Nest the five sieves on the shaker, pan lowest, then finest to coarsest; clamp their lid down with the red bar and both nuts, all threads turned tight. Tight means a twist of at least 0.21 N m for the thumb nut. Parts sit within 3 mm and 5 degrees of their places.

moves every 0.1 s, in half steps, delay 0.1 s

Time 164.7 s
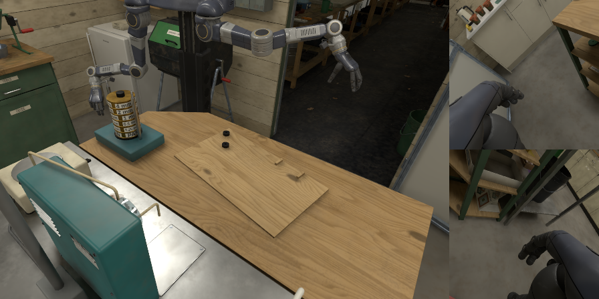C538 R316731646500600500517500401050t515514624i524580625m506579625r490540566l479539559e380667660 L637633545500600500428500570096t515512623i521394624m504394625r487393622l472396602e546594558

L523502538501492498500
L510500519
L502500505
hold
hold
hold
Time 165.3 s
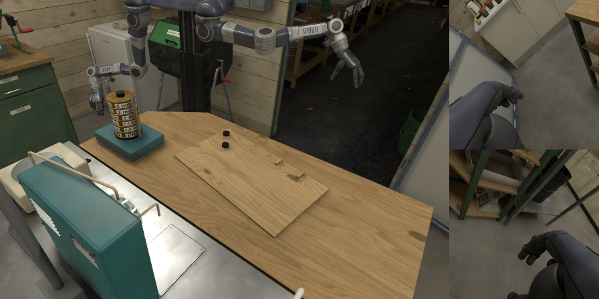C538 R316731646500600500517500401050t515514624i524580625m506579625r490540566l479539559e380667660 L640633550500600500426500567096t515512623i521394624m504394625r487393622l472396602e548594561

hold
R497504501 L497502501
R496506501 L496502501
R496504501
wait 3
R500504500
R500510500e502508501 L500508500e502502501
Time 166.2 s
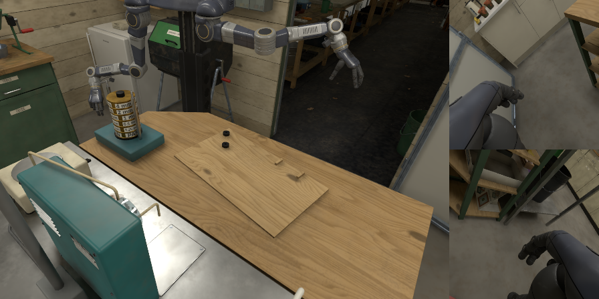C538 R315732646500600500517500401050t515514624i524580625m506579625r490540566l479539559e379667660 L640633550500600500426500567096t515512623i521394624m504394625r487393622l472396602e548594560

R499516502e502516501 L500516500e502510501
R499522502e500522500 L499520502e502520501
R500528500e500526500 L499524502e500526500
R500534500e500532500 L499532502e500532500
R500540500e500538500 L499540502e500538500
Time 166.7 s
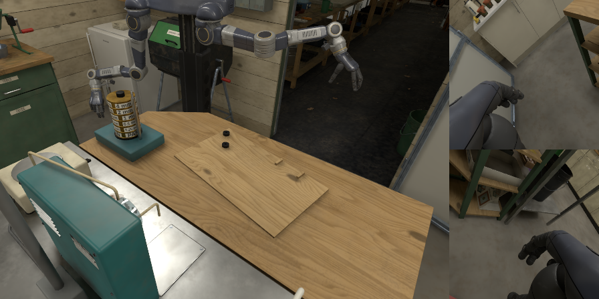C538 R315737646500600500517500401050t515514624i524580625m506579625r490540566l479539559e379673660 L640638550500600500426500567096t515512623i521394624m504394625r487393622l472396602e548600560

R499544502e500540500 L499544502e500542500
R499550502e498540499 L500550500e500544500
R500552500e498540499 L500552500e500546500
R500546500e500540500 L497546501e500542500
R500542500e500540500 L499542502e500540500
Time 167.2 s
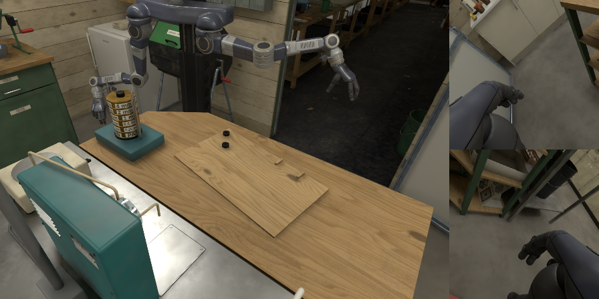C538 R315751646500600500517500402050t515514624i524580625m506579625r490540566l479539559e379685660 L640652550500600500426500567096t515512623i521394624m504394625r487393622l472396602e548612560

R499542502e500540500 L500540500e500540500
R499542502e500540500 L499542502e500540500
R500542500e500540500 L499542502e500540500
R500540500e502540501 L500538500e500538500
R500542500e500540500 L500540500e500540500
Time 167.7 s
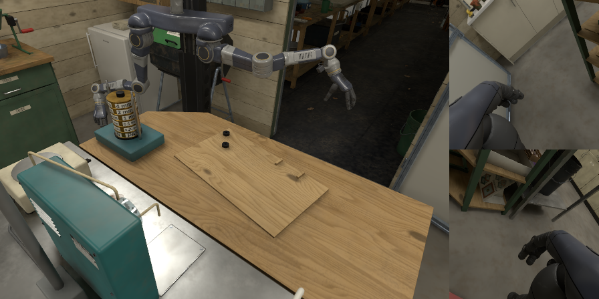C538 R315761646500600500517500401050t515514624i524580625m506579625r490540566l479539559e379696660 L640662550500600500426500567096t515512623i521394624m504394625r487393622l472396602e548623560

R500542500e500540500 L499540502e500540500
R500544500e500540500 L499542502e500540500
R499542502e500540500 L499540502e500540500
R499540502e500540500 L498540499e500540500
R500538500e500540500 L500540500e500538500
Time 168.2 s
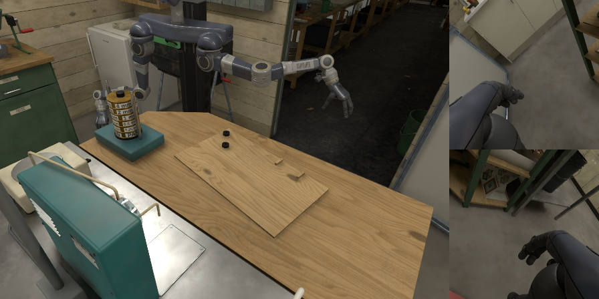C538 R315772646500600500517500401050t515514624i524580625m506579625r490540566l479539559e379707660 L640673550500600500426500567096t515512623i521394624m504394625r487393622l472396602e548634560

R500544500e500540500 L500544500e500540500
R500544500e500540500 L499542502e500540500
R498542499e500540500 L499540502e500540500
R500540500e500540500 L499538502e502540501
R499540502e500540500 L499540502e502540501
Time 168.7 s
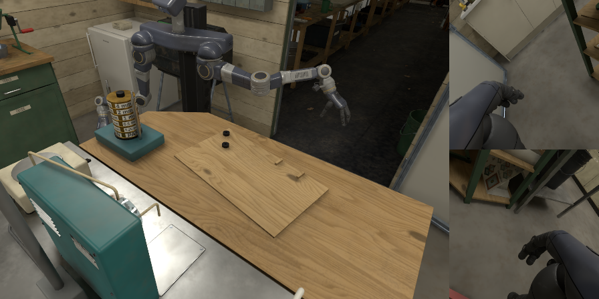C538 R315784646500600500517500401050t515514624i524580625m506579625r490540566l479539559e379718660 L640684550500600500426500567096t515512623i521394624m504394625r487393622l472396602e548646560

R499544502e500540500 L500544500e500540500
R500544500e500540500 L500542500e500540500
R500542500e500540500 L498540499e500540500
R500540500e500540500 L499538502e500538500
R500542500e500540500 L499542502e500540500
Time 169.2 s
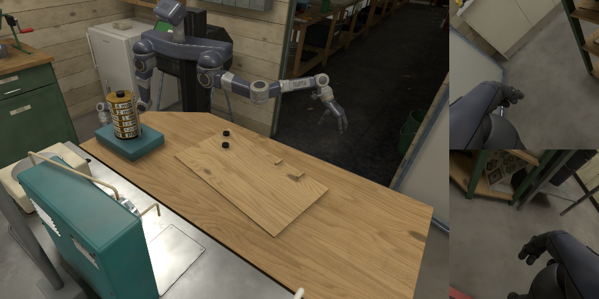C538 R315796646500600500517500401050t515514624i524580625m506579625r490540566l479539559e379729660 L640697550500600500426500567096t515512623i521394624m504394625r487393622l472396602e548657560

R500542500e500540500 L499540502e502540501
R500542500e500540500 L500542500e500540500
R500542500e500540500 L500542500e500540500
R500544500e500540500 L500542500e500540500
R499544502e500540500 L499542502e500540500
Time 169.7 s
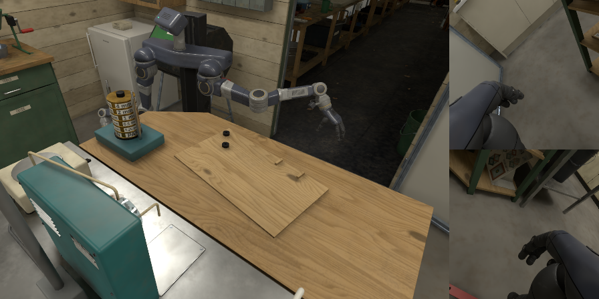C538 R315806646500600500517500401050t515514624i524580625m506579625r490540566l479539559e379741660 L640707550500600500426500567096t515512623i521394624m504394625r487393622l472396602e548668560

R499540502e500540500 L499540502e500540500
R500542500e500540500 L500540500e500540500
R500544500e500540500 L500542500e500540500
R500542500e500540500 L499542502e500540500
R500540500e500540500 L499540502e500538500
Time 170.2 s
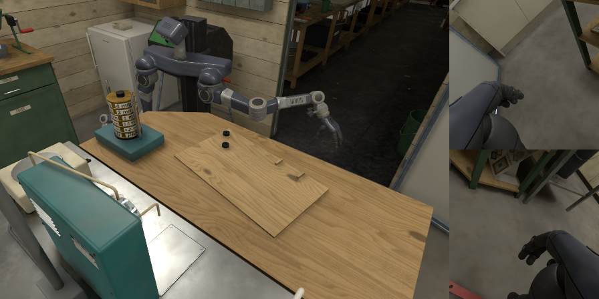C538 R315817646500600500517500401050t515514624i524580625m506579625r490540566l479539559e379752660 L640718550500600500426500567096t515512623i521394624m504394625r487393622l472396602e548679560

R500540500e501540498 L500540500e500538500
R500542500e500540500 L500540500e500540500
R500540500e502540501 L499538502e500540500
R499536502e502540501 L499534502e500536500
R500530500e503538499 L500528500e502532501
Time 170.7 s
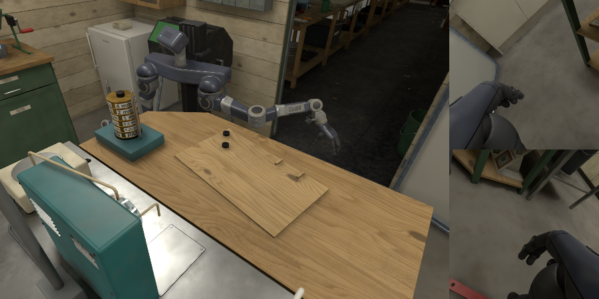C538 R315828646500600500517500401050t515514624i524580625m506579625r490540566l479539559e379763660 L640729550500600500426500567096t515512623i521394624m504394625r487393622l472396602e548690560

R500522500e503528499 L498522499e502524501
R500516500e500516500 L500514500e500514500
R500512500e500506500 L500508500
hold
hold
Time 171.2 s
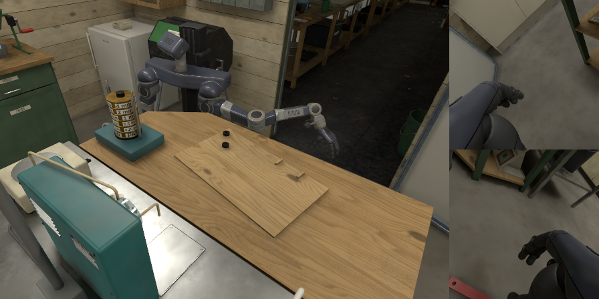C538 R315832646500600500517500401050t515514624i524580625m506579625r490540566l479539559e379767660 L640733550500600500426500567096t515512623i521394624m504394625r487393622l472396602e548693560

hold
R499506502 L499506502
R499514502e500512500 L499514502e502512501
R500526500e500526500 L500526500e502524501
R501536498e501536498 L500536500e502534501
R500546500e500540500 L499544502e500542500
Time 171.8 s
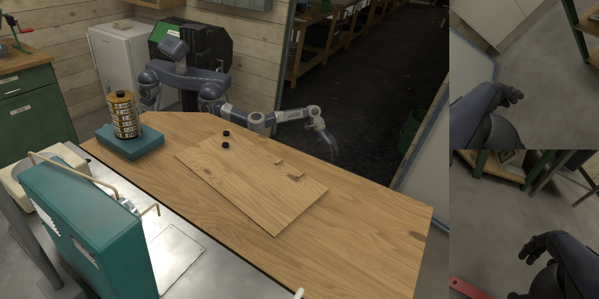C538 R315837646500600500517500401050t515514624i524580625m506579625r490540566l479539559e379772660 L640738550500600500426500567096t515512623i521394624m504394625r487393622l472396602e548698560

R500556500e497542501 L499554502e500548500
R499554502e497542501 L500552500e500546500
R500546500e500542500 L500546500e500542500
R500542500e500542500 L500542500e500542500
R500542500e500542500 L500542500e500542500
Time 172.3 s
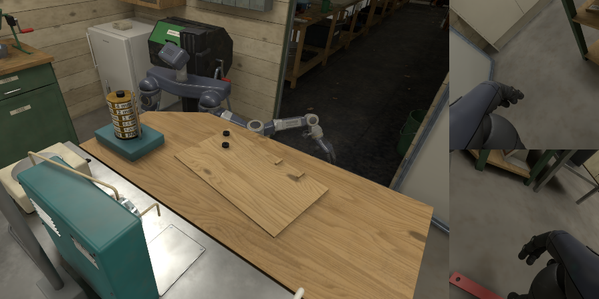C538 R315850646500600500517500401050t515514624i524580625m506579625r490540566l479539559e379784660 L640751550500600500426500567096t515512623i521394624m504394625r487393622l472396602e548711560

R500544500e500542500 L497544501e500542500
R500544500e500542500 L499542502e500542500
R500542500e500542500 L500542500e502540501
R500544500e500542500 L500544500e500542500
R500546500e500542500 L500544500e500542500
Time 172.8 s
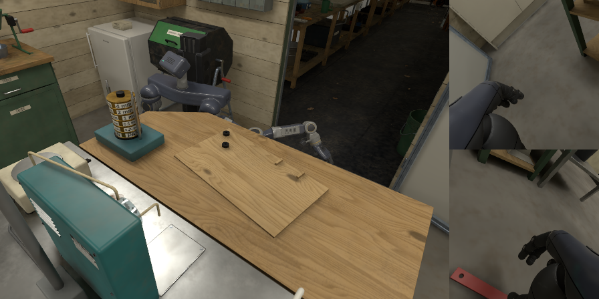C538 R315863646500600500517500401050t515514624i524580625m506579625r490540566l479539559e379795660 L640764550500600500426500567096t515512623i521394624m504394625r487393622l472396602e548723560

R500544500e500542500 L500544500e500542500
R500542500e500542500 L499542502e500542500
R500544500e500542500 L499542502e500542500
R500540500e500542500 L500538500e502538501
R500530500e503540499 L500528500e501532503
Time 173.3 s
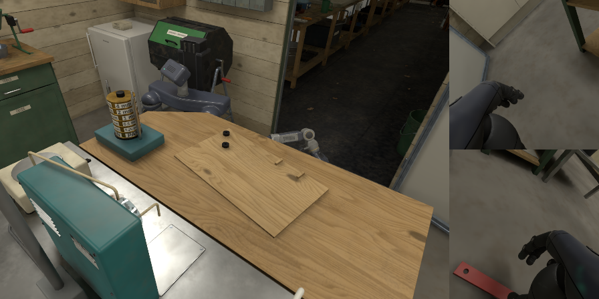C538 R315873646500600500517500401050t515514624i524580625m506579625r490540566l479539559e379807660 L640774550500600500426500567096t515512623i521394624m504394625r487393622l472396602e548734560

R500518500e503526499 L499516502e502520501
hold
L500502500
hold
hold
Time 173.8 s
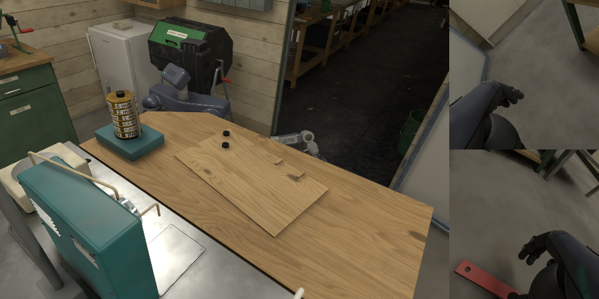C538 R315875646500600500517500401050t515514624i524580625m506579625r490540566l479539559e379810660 L640776550500600500426500567096t515512623i521394624m504394625r487393622l472396602e548736560

hold
R496522505t500502500i500499500
R493540508496500501500t500509500i499496500m500497500r500500499l500500499
R491548507t500503500l500499500
R494550504t500507500i499496500m500497500
R497552501500498500500t500498500i500499500l500500501
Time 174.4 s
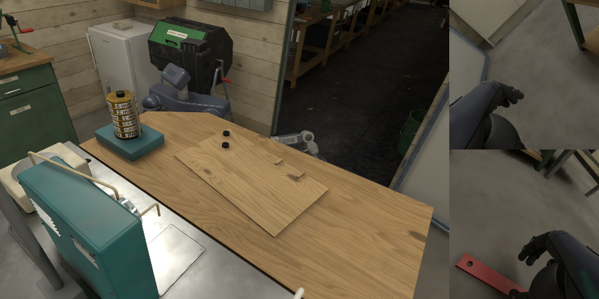C538 R314884647500600498517498402042t515519624i523576626m506576625r490540566l479539559e375809662 L640776550500600500426500567096t515512623i521394624m504394625r487393622l472396602e548737560

R499550502
R499546502
R500542500
R500526500
hold
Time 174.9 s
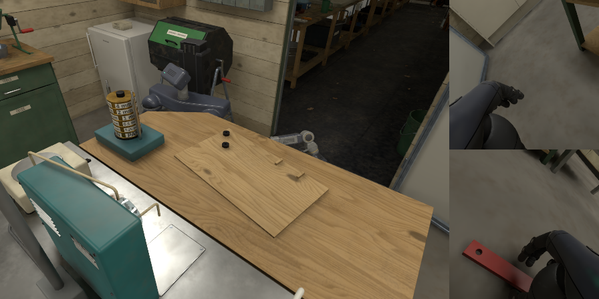C538 R314895648500600498518498402043t515518624i523576626m506576625r490540566l478539560e369807663 L640776550500600500426500567096t515512623i521394624m504394625r487393622l472396602e548737560

hold
R500506500
R501508498
R499508497
hold
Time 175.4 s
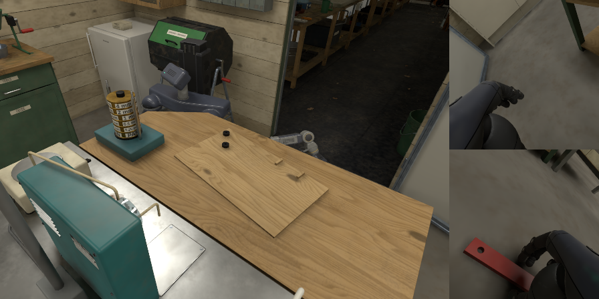C538 R314896647500600498518498402043t515518624i523576626m506576625r490540566l478539560e368807663 L640776550500600500426500567096t515512623i521394624m504394625r487393622l472396602e548737560

R500504500
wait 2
R500504500t500504500i500496500m500496500
R500506500t500505500i500495500
Ri500495500m500496500
Rt500504500i500495500m500496500
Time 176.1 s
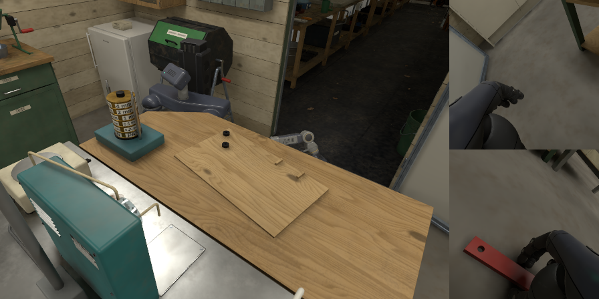C538 R314896647500600498518498402036t515520624i523571626m506572625r490540566l478539560e368807663 L640776550500600500426500567096t515512623i521394624m504394625r487393622l472396602e548737560

Rt500505500i500495500m500496500
Ri500495500m500496500
Rt500505500i500494500m500496500
Rt500506500i500499500m500496501
Rt500506500m500496501
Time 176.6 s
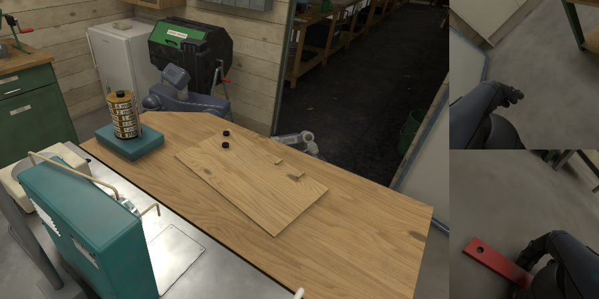C538 R313896647500600498518498402027t515524625i523565626m506566626r490540566l478539560e368807663 L640776550500600500426500567096t515512623i521394624m504394625r487393622l472396602e548737560

Rt500507499m500495500
Rt500507500i500501500m500494500
Rt500504499i500498499m500498499
Rt501514496i500493498m500494497r500500499l500500499
R503502499t502524492i499488497m500489495r500500497l501500497
R503498499t503531488i498487496m500486493
R500490500t502529489r500500497
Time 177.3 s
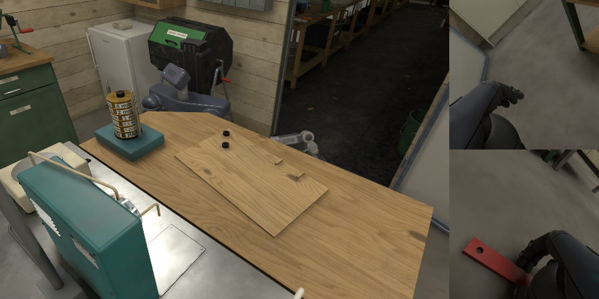C538 R314896647500600498518498402021t516528624i524564625m506564626r490540564l479539558e369807663 L640776550500600500426500567096t515512623i521394624m504394625r487393622l472396602e548737560

R497482501i498486495m499485493r500500497l501500498
R497470501t502528490l501500498
R500458500r500500497l500500498
R502450501r500500497l500500498
R500444500
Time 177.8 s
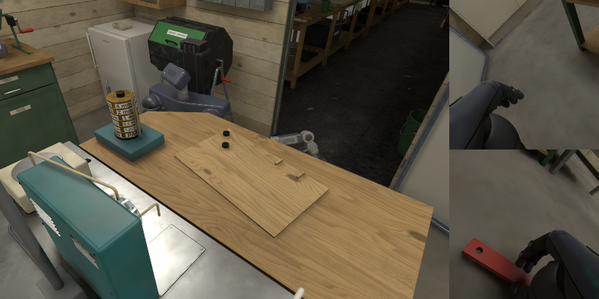C538 R314886647500600498518498402020t515528624i524563625m507563625r490540560l479539554e374809662 L640776550500600500426500567096t515512623i521394624m504394625r487393622l472396602e548737560

R500446500r500501498l500501498
R500458500
R500478500
R500494500r500501499l500501498
hold
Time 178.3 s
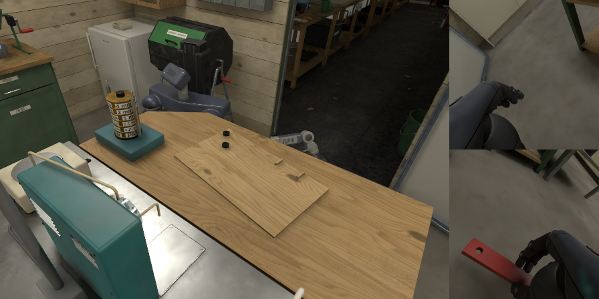C538 R314876647500600498518498402020t515528624i524563625m507563625r490541558l478541552e377810661 L640776550500600500426500567096t515512623i521394624m504394625r487393622l472396602e548737560

hold
Rt503528489r499501499l500501499
hold
R500500500 L500500500
R500496500t503528490r500501499e501492504 L500496500e502494501
R500490500e501486504 L499488502e500486500
R500484500e499480502 L499482502e500480500
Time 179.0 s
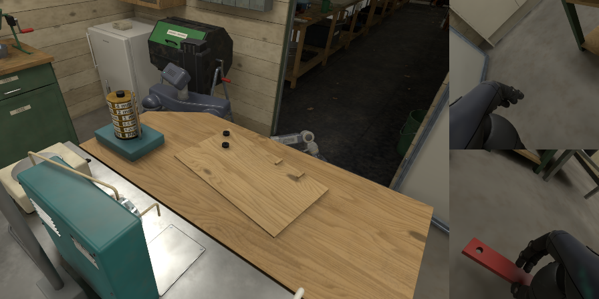C538 R314875647500600498518498402020t516528624i524563625m507563625r490542556l478542550e377808662 L640774550500600500426500567096t515512623i521394624m504394625r487393622l472396602e548735560

R500478500e500474500 L500476500e500474500
R500470500e500468500 L500470500e500468500
R500466500e500462500 L500466500e502464501
R500460500e500460500 L500460500e502460501
R500454500e503460499 L500454500e501456503
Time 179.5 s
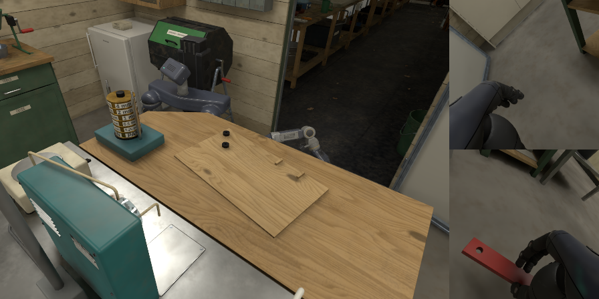C538 R314867647500600498518498402020t516528624i524563625m507563625r490543556l478542550e377799662 L640766550500600500426500567096t515512623i521394624m504394625r487393622l472396602e548726560

R500452500e503460499 L499452502e501454503
R500456500e500460500 L499456502e502456501
R500462500e500460500 L500462500e500460500
R500464500e500460500 L500464500e500462500
R500462500e500460500 L500464500e500462500
